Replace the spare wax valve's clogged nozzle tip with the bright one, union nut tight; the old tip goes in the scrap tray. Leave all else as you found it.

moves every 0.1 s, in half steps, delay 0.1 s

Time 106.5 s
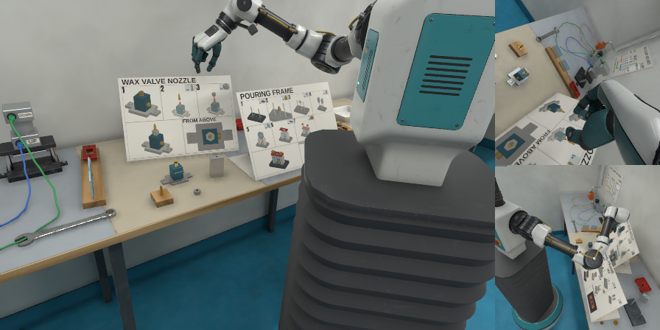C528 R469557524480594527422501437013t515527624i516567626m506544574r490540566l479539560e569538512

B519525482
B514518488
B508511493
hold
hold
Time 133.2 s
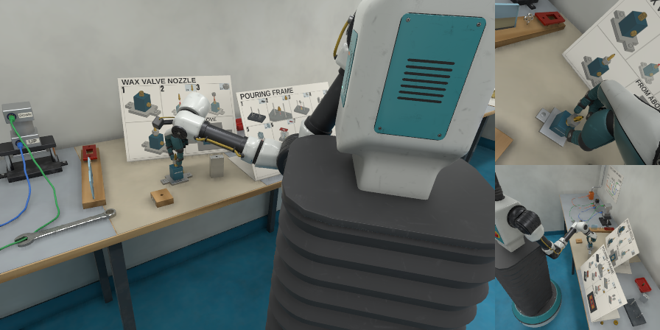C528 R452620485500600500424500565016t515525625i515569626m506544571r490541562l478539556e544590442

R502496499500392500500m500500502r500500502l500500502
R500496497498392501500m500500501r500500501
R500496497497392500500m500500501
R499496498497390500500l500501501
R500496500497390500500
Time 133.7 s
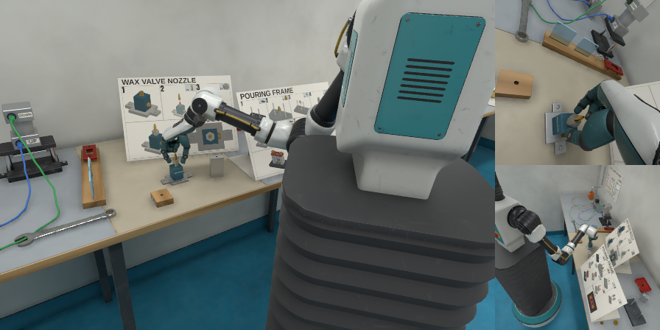C528 R452620484501600501403501477015t515525625i515568626m506543574r490540566l479538559e545583463

R502496499497392500500
R500494497497390500500
R500494497497396500500
R501492494497430500500
R501492494498468501500
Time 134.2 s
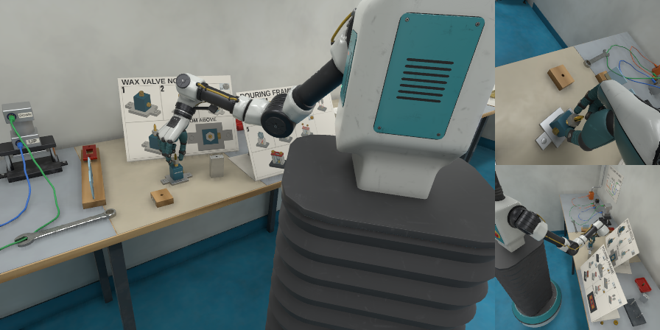C528 R451621485500600500459500409015t515525625i515568626m506543574r490540566l478539559e525569467

hold
hold
hold
hold
Rt500506500i500495500
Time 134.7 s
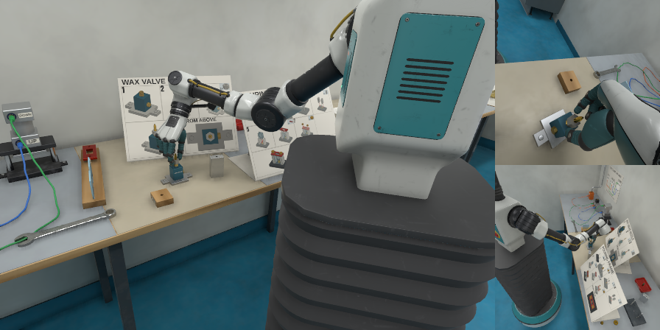C528 R452620485499600500465500406015t515525625i515568626m506543574r490540566l478539559e524569467

Ri500494500
R503496498t500506500i501494500
Rt500506500i501494500
Rt500500499i501494500
Rt500504499i500496499
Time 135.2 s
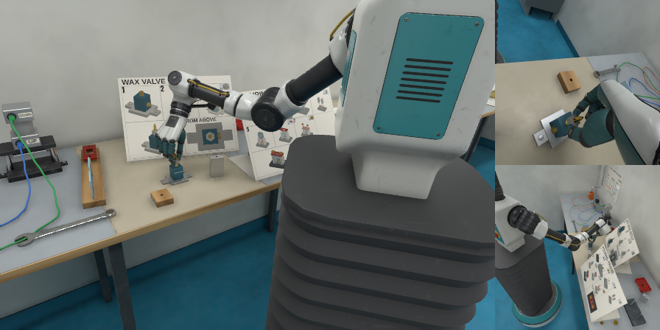C528 R452620485500600500465500406007t515531625i516562626m506543574r490540566l478539559e524569467

Rt501509497i501492497m500500498r500500499l501500499
Rt502515496i502488495m500500497r500500497l501500497
R502496499500504500500t502516495i502486495m500500497
R502496499502538499500m500500497r500500497l501500497
R502496499502578499500m500500497r500500497l501500498
R503496498500604500500m500500497l500500498
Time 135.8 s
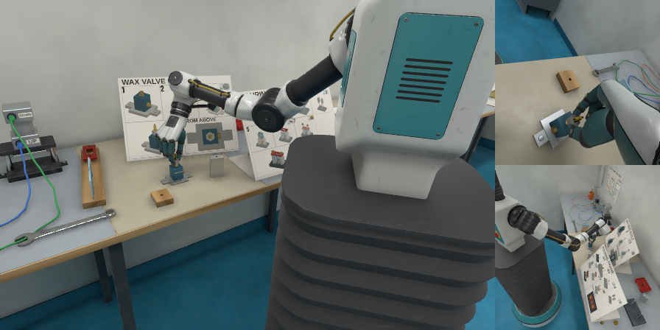C528 R451620485501600500450501413005t515532624i515561625m506544570r490540562l479539556e532574467

R503496498500610500500m500500497r500500497l500500498
R502498499501614502500
R500498497501612502500m500500497r500501497l500501498
R502496496501614502500
R500496497500614500500m500500497l500501498
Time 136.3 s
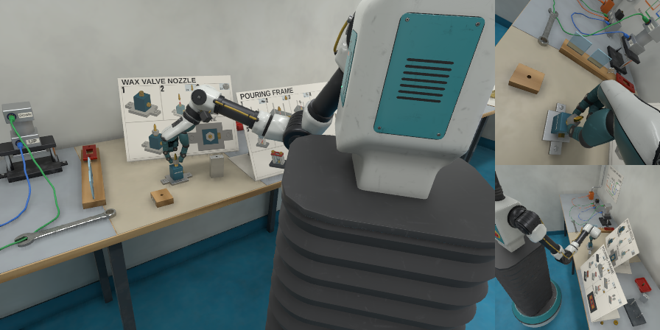C528 R452620485500600499400500491005t515533624i515561626m507544566r490540558l479540553e548586457

R500498497502614499500r499501498l500501499
R500498497502616499500
R500496497503614498500m500501498r500501499l500501499
R500496497503614498500
R500498497503612498500r500502499
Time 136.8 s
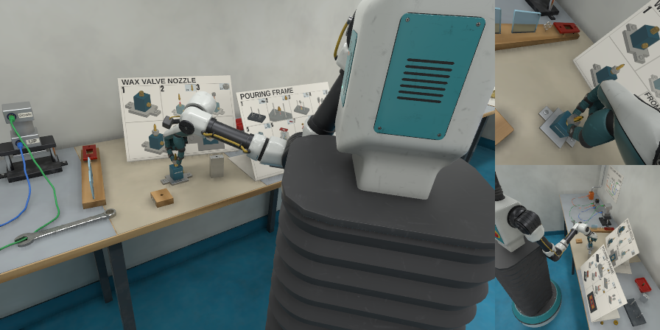C528 R452620485500600499438501579005t515533624i515561626m507544563r490542556l478541551e538589435

R502498496502614499500
R502496496500616497500
R500496497500612497500
R500496497500580497500
hold
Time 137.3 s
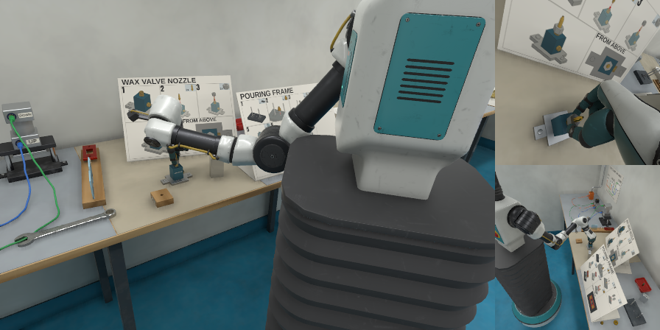C528 R451621485500600500529500596005t515532624i515561625m507545562r490543556l478542551e519578432

R503496498500508500500
hold
hold
R500496497500486497500t501509498i501491497
R500496497500466497500t500501500i500498500
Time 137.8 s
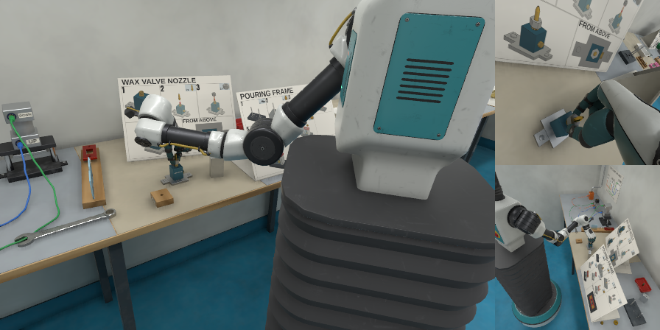C528 R452621485500600500536500593005t515532624i515561625m507545562r490543556l478542551e518578432

R502496496500436500500t500498500i500502500
R503498498498408501500t500496500i500504500
R503498498500392500500t500494499i500506499m500500502r500499501l500499501
R502496499500390500500t500494500r500499502
R502496499501390502500t500497500m500500507r500498506l500499504
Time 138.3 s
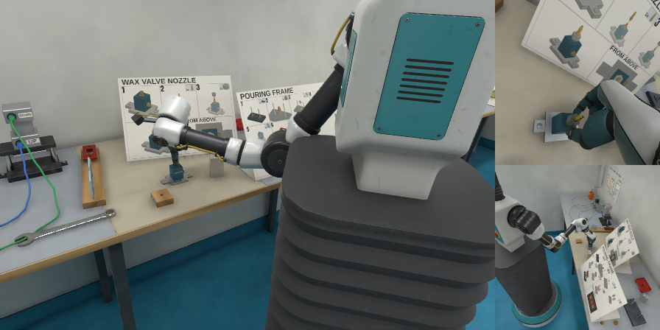C528 R452621485501600500469500595013t515527624i515567625m507545563r490543556l478541551e535588433

R500496497500390503500i500501500r500499504l501499504
R500496497498390501500m500500506r500497504l501499506
R499496498498390501500i500499500m500500502r500499505
R502496499498390501500m499500502l500499504
R500496497498392501500m499500502r500501503l500500502
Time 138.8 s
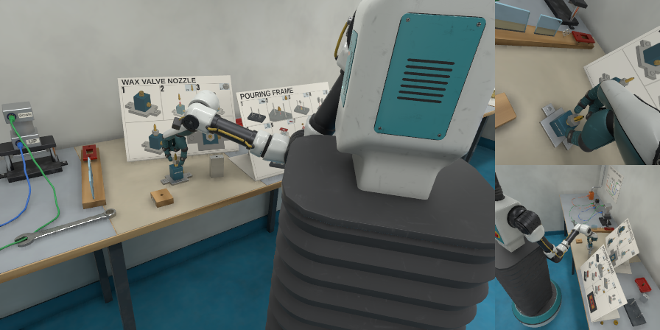C528 R452621485501600501404500530016t515525624i515569625m507544570r490540564l479539558e547588451

R500496497497390500500
R499496498497390500500m500500502r500500501
R500494500497390500500
R500494500497390500500m500500502
R500494497497394500500
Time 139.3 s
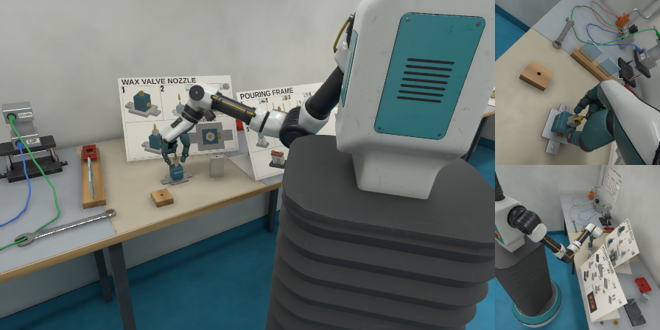C528 R452621485501600501421501439016t515525624i515568625m506544573r490540566l478539559e537577467

R500494497497400500500
R502494496497430500500
R502494496
R504496499502494499500
hold
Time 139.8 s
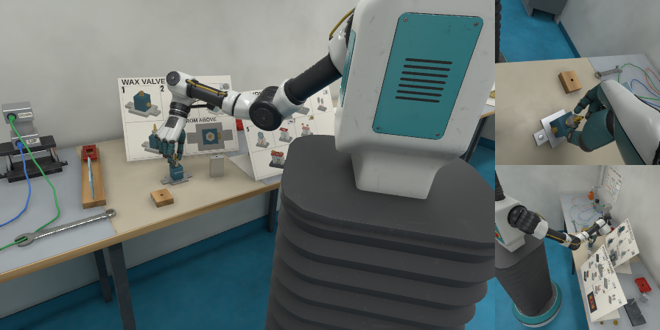C528 R451621485500600500467500406016t515525624i515568625m506544574r490540566l478539559e523568467

hold
R502496496500500500500t500505500i500496500
hold
Ri500496500
Rt500504500i500496500
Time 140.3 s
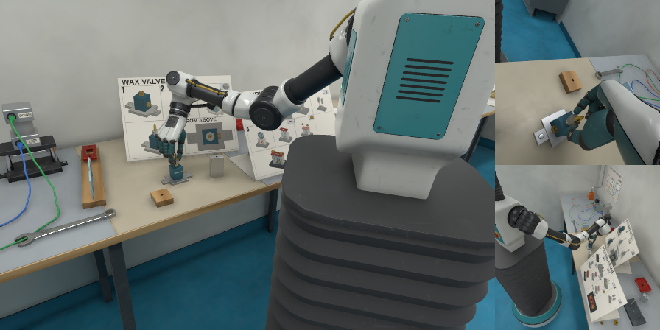C528 R452621485500600500467500405010t515529624i515565625m506544574r490540566l478539559e523568466

Rt500504500i500496500
Rt500504500i500496500
Rt500501499i500498499
Rt501506498i501493498m500500499r500500499l500500499
Rt501512496i502488496m500500497r500500497l501500497
Rt501514496i502487496
R502496499500514500500i502487496m500500497r500500497
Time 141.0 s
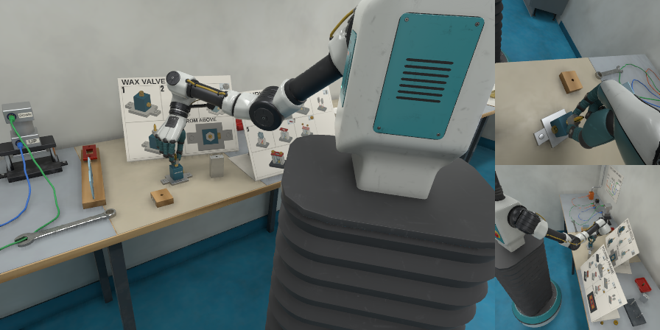C528 R452621485500600500467500405006t515532624i516561625m506544572r490540564l479539558e523568466

R502496499500552500500m500500497r500500497l501500498
R502496499500588500500m500500497l500500498
R503496498501606502500m500500497r500500497l500500498
R502496496501612502500t502513496m500500497r500500497l500500498
R500498497501616502500
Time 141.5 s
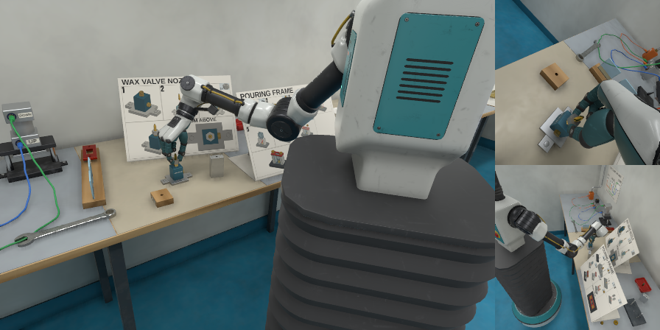C528 R452621485501600500420501440005t514533624i516562625m506544568r490540560l479539554e542580465

R500498497501616502500m500500497r500501498l500501498
R500496497501616502500
R500496497501616502500m500500497r499501498l500501498
R500498497502614499500
R502498499502614499500
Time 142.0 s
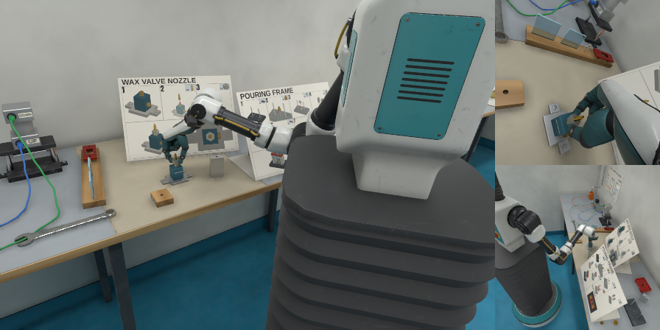C528 R452621485500600499406500535005t515533624i516562625m506545564r490541557l479541552e546590446

R502496499503616498500m500501499r500502499l500501499
R500496497503616498500
R500496497503616498500
R500496497502616499500
R500496497502616499500
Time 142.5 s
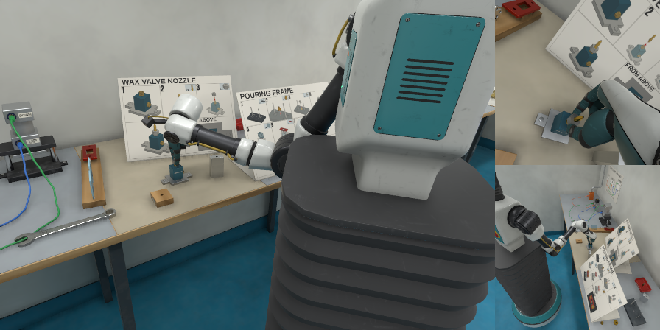C528 R452621485500600499479501598006t515533624i516561625m506545563r490542556l478542551e529585432

R502496499502604499500
R502496499502566499500
R503496498502526499500
hold
hold
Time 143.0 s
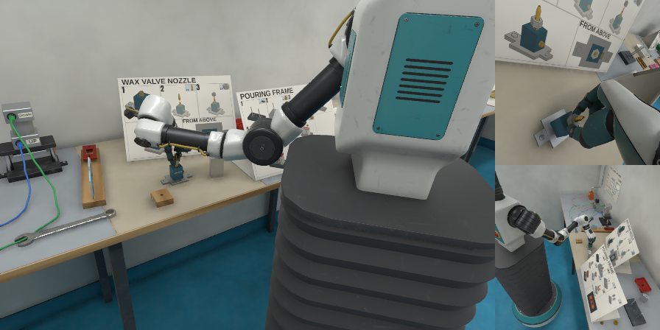C528 R452621485500600500537500593006t515532624i516561625m506545563r490543556l478542551e518578432

R502496499500498500500t502512496
R500496497500486500500t501506498i501494498
R502496496500468500500t499500500i500501500
R502496496498434501500t500498500i500503500
R503496498498408501500t499496500i500504500
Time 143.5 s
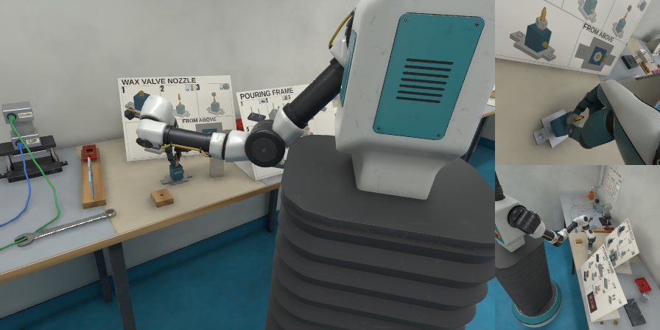C528 R452621485500600500523500597008t516531624i516563625m506545563r490543556l478542551e523582431

R503496498500392500500t500495500i500503500
R502496499500390500500
R502496499501388502500t500498500
R499496498501388502500m500499502r500499502l500499501
R500496497498388501500i500501500m500499505r500497503
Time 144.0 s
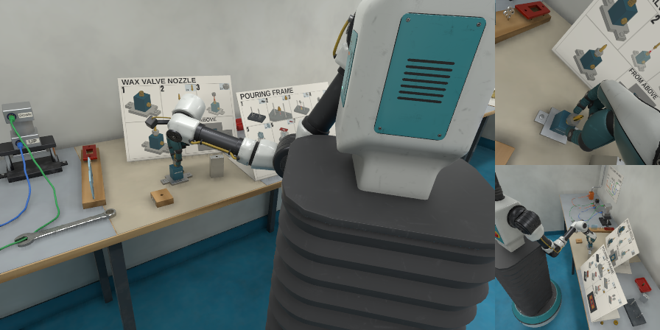C528 R452621485501600500435500576014t515527624i516567625m506545563r490542556l478542551e542590439

R500496497498390501500t500499500m500500506r500498506l500499504
R500496497498388501500i499501500m500500506r500499504l501499503
R499496498498390501500m500501504r500500503l501499506
R500496500497390500500m500500502r500500502
R502496499497388500500m500500502r500500502l500499504
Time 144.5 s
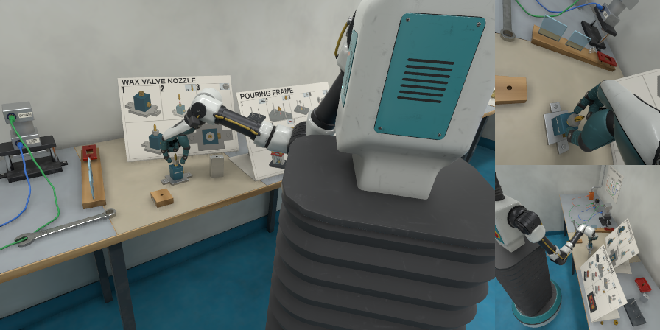C528 R452621485501600501400501491016t515526624i515568626m506545570r490540562l479540556e547585460

R500496497497388500500r500500502l500500502
R499494498497390500500m500500502r500500502
R499494498497392500500m500500502r500500502
R500494497497398500500r500500502
R502494496497430500500
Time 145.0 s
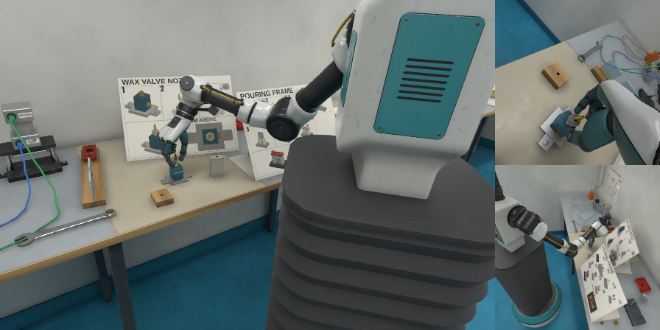C528 R452621485500600501449501414015t515526624i515568626m507544573r490540565l478539559e526571467

R502492496498466501500m500499501
hold
hold
hold
hold
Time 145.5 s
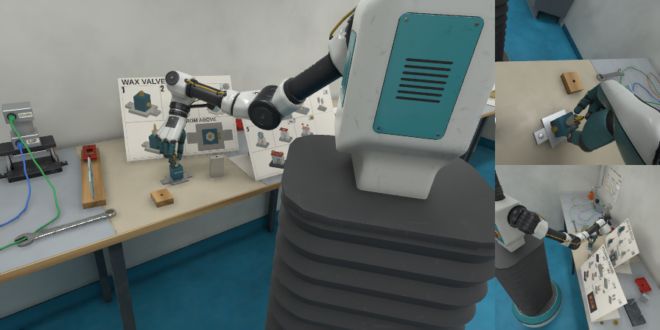C528 R452621485500600500471500404015t515526624i515568626m507543574r490540566l478539559e522567467

Rt500502500i500496500
Rt499504500i500494500
hold
Rt500503501i501494500
Rt500503500i501494500
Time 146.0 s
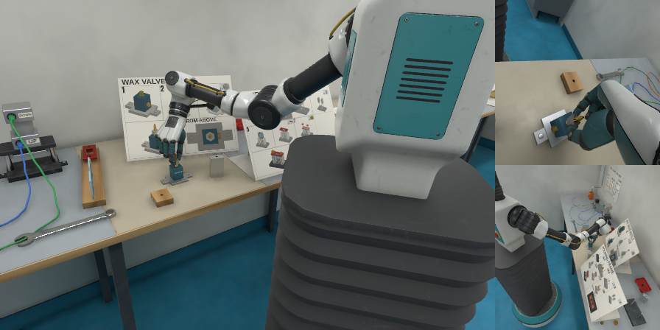C528 R452621485500600500471500404009t515529624i515563626m507543574r490540566l478539559e522567466

Rt500504500i500499500
Rt500502500i500496499
Rt501507498i501491497m500500499r500500499
Rt501512496i502486495m500500497r500500497l500500497
Rt502515495i503483494l501500497
R503496498502502499500m500500497r500500497
R502496499502532499500t501514496m500500497r500500497l501501498
R502498499500568500500m500500497l501500498
